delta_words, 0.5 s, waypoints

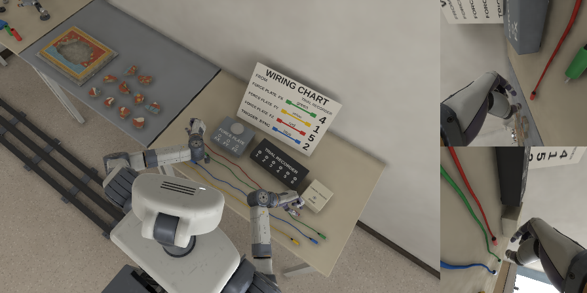R 359 1252 319, 64 57 -51, 64 -5 76, 10, tips 15 29 125, 16 64 126, 6 44 75, -10 40 66, -21 39 59. L -122 1251 724, -61 57 55, -64 5 -77, 10, tips 15 -29 125, 15 -64 125, 6 -44 74, -10 -40 66, -21 -39 59. Base. Camera 2087, 2 90 44, 100 -2 0

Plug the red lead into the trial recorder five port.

R down 17 away 1 tipaway 0 close 1t500500500i500500500m500500499r500500500l499500500 L down 17 away 1 tipright 1 close 1t500500500i500500500m500500500r500500499l500500500 B500500500
